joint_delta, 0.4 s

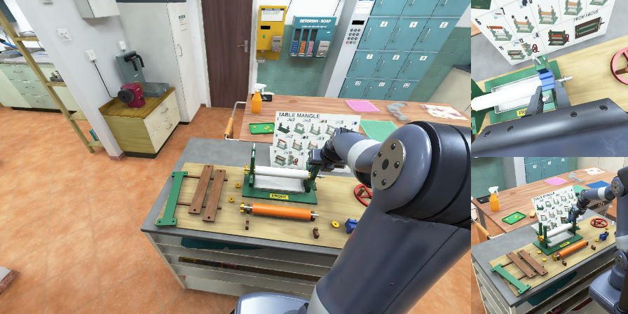R joints 12 23 91 9 38 162, 571 -83 169, 48 0 -88, 0 -100 0, 24. Torso joints 488. Base. Camera 24 165 662, 75 10 -66, 14 -99 0

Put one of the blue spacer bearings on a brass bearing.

R501525525513451483490 B500500500
